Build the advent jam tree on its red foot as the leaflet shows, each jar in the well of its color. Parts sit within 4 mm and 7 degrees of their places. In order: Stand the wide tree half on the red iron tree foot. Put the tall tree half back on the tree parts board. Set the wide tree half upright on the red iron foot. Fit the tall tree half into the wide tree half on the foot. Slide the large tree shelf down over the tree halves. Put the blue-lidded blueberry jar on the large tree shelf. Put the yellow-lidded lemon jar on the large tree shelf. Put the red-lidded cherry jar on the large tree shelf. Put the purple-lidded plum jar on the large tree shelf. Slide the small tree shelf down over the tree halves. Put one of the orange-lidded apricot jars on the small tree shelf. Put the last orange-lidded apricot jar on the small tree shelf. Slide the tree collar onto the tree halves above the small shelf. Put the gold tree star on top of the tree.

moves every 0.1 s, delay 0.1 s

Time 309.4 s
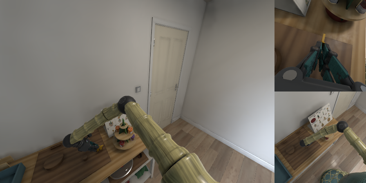C524 R412686378546582533558500418005e486575370

R500481499e506490502
R500485500
R500490500
hold
hold
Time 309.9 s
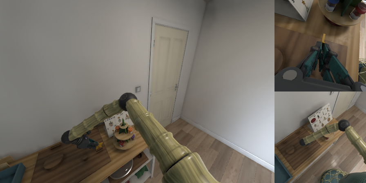C524 R412678378546582533558500419005e488570370

hold
hold
R501494500
R502488501
R504477502e508484502
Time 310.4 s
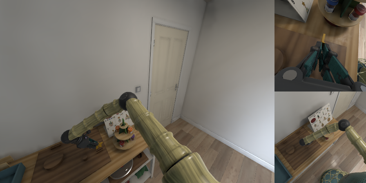C524 R412677378546582533558500419005e488569370

R507467502e513478503
R509455504e517471503
R511446504e522466503
R514440505e526462502
R517439507500500499500e528462501
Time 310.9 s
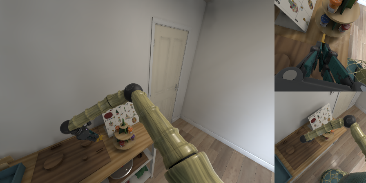C524 R417655380546583533558500419005e496556372

R520440508e530463500
R523441510500500499500e533464499
R528444511e537466499
R533448514500500499500e541470500
R541458517e547475501
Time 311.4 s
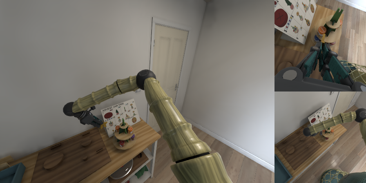C524 R430623385545582534559501419005e514536372

R546472519
R545485519500500499500e541475495
R542495518e535479494
R536500514e533491498
R531503512e530500502
